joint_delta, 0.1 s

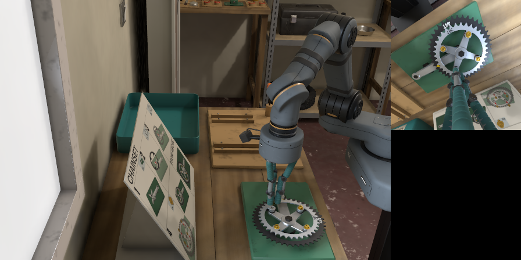R joints 29 -80 23 96 -20 71 -163, 428 207 87, 0 0 -100, -24 97 0, 7. Torso joints 680. Base. Camera 652 1112 799, -2 -87 -49, -100 1 2

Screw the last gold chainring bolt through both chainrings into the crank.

R502498503502502494502493 B500500500
